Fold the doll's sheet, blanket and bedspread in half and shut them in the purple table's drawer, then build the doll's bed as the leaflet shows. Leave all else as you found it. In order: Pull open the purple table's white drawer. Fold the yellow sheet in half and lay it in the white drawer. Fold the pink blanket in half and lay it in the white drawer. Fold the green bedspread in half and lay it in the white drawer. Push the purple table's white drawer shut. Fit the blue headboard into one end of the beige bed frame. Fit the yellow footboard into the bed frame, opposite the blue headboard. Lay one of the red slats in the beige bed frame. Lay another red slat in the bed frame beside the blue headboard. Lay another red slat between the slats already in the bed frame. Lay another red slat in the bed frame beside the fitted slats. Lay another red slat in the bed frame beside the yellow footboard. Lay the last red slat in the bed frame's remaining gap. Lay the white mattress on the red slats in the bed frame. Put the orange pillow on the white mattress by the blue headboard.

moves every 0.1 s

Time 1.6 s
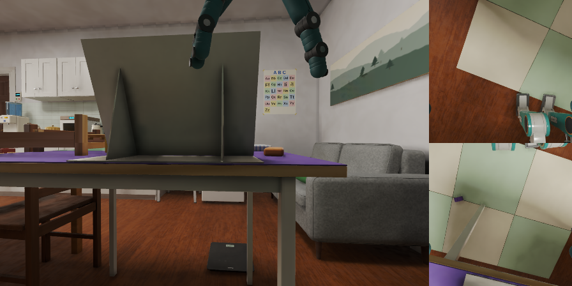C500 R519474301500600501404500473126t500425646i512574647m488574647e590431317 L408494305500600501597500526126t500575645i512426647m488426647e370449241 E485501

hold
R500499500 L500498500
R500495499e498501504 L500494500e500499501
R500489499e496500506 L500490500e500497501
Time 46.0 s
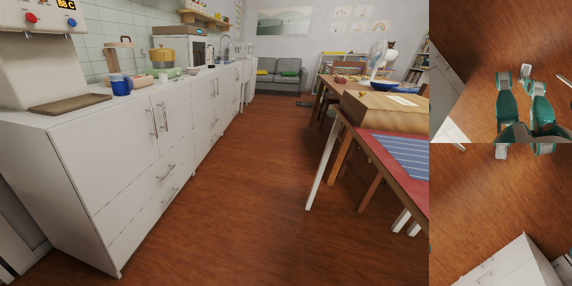C528 R498471298500600501419500442126t500425646i512574647m488574647e559441324 L439475258500600500582500557126t500575645i512426647m488426647e397436195 E466529

B572494422
B574493420
B575493420
B574493420
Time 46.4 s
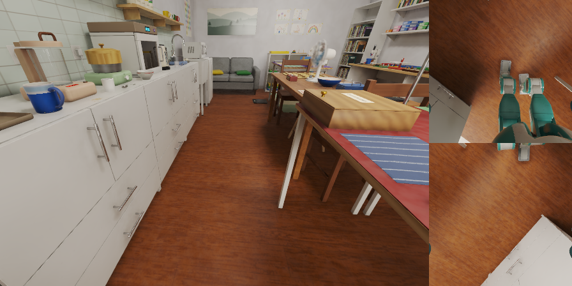C528 R498471298500600501419500442126t500425646i512574647m488574647e559441324 L439475259500600500582500557126t500575645i512426647m488426647e397436195 E466529

B573493420
B572494422
B571494423
B569494426
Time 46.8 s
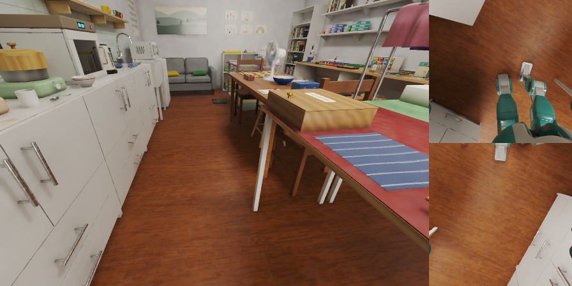C528 R498471298500600501419500442126t500425646i512574647m488574647e559441324 L439475258500600500582500557126t500575645i512426647m488426647e397436195 E466529

B566494429
B563495432
B559496436
B555496440
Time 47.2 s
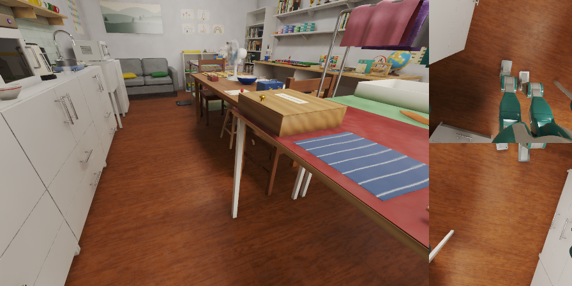C529 R498471298500600501419500442126t500425646i512574647m488574647e560441324 L439475259500600500582500557126t500575645i512426647m488426647e396436196 E466529

B551496445
B546497450
B541498456
B535498462
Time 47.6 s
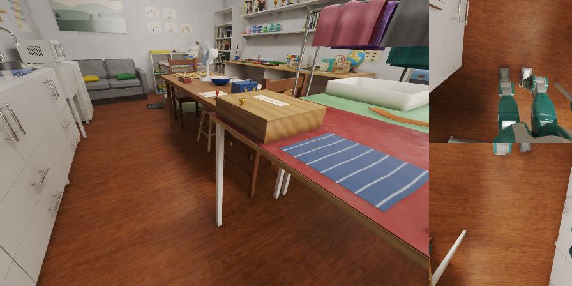C529 R498471298500600501419500442126t500425646i512574647m488574647e560441325 L439475259500600500582500557126t500575645i512426647m488426647e395436198 E466529

B529499468
B523499474
B518500481
B512500488
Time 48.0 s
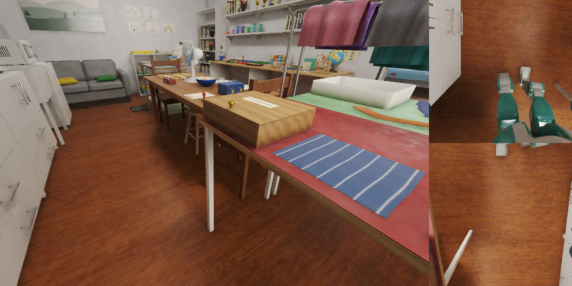C529 R498471298500600501419500442126t500425646i512574647m488574647e560441326 L439475259500600500582500557126t500575645i512426647m488426647e395436200 E466529

B506500494
hold
hold
hold
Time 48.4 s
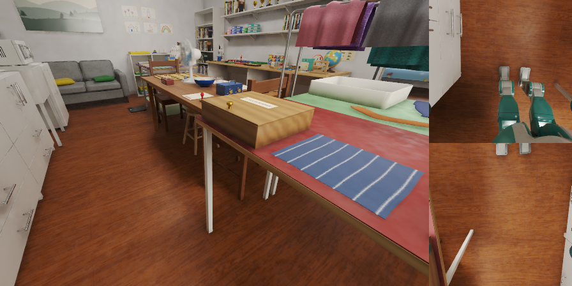C528 R498471298500600501419500442126t500425646i512574647m488574647e560442326 L439475258500600501582500557126t500575645i512426647m488426647e394436202 E466529

hold
hold
hold
hold
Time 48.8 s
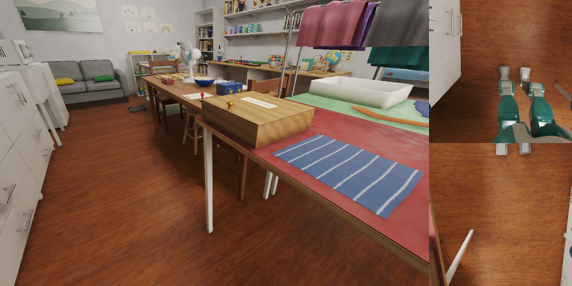C528 R498471298500600501419500442126t500425646i512574647m488574647e560441326 L439475258500600500582500557126t500575645i512426647m488426647e394436202 E466529

hold
B501500500
B504500500
B508500500
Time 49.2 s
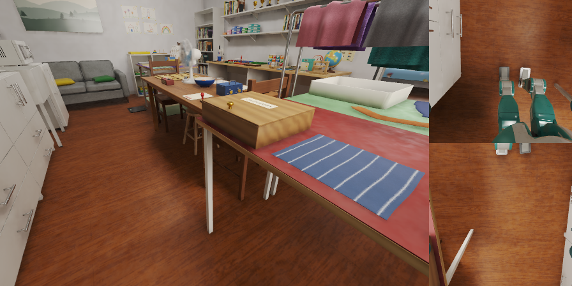C528 R498471298500600501419500442126t500425646i512574647m488574647e560442326 L439475258500600501582500557126t500575645i512426647m488426647e394436202 E466529

B512500500
B516500500
B519499500
B523499500
